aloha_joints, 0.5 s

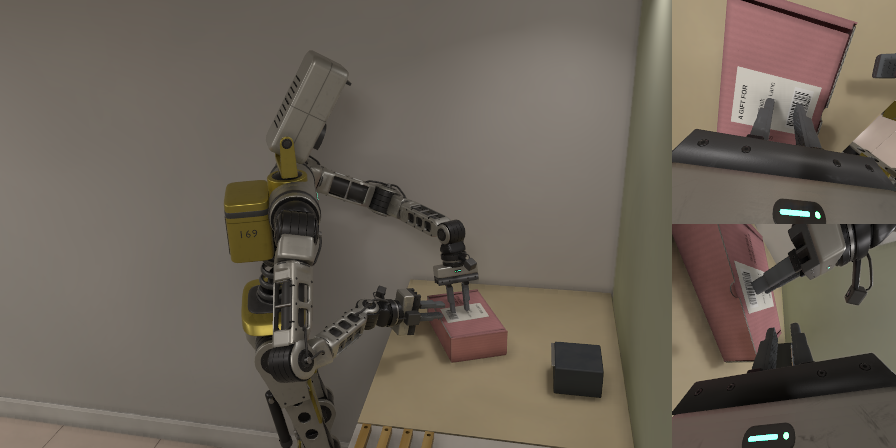R joints -13 43 -38 128 -49 -35 -14, 399 -143 935, 94 28 -20, 20 5 98, 20. L joints 64 7 -79 73 67 -75 -23, 474 -66 892, 5 -26 -97, -100 -7 -4, 28. Torso joints 474. Base. Camera 47 -1762 1897, 6 92 -39, 99 -9 -6
[1.124, 0.120, -1.373, 1.281, 1.175, -1.312, -0.394, 0.25, -0.226, 0.755, -0.658, 2.231, -0.848, -0.617, -0.245, 0.18, 0.474, 0.000, 0.000, 0.000]

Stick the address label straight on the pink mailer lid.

[1.104, 0.120, -1.384, 1.277, 1.163, -1.294, -0.394, 0.25, -0.228, 0.769, -0.648, 2.233, -0.845, -0.614, -0.233, 0.18, 0.474, 0.000, 0.000, 0.000]
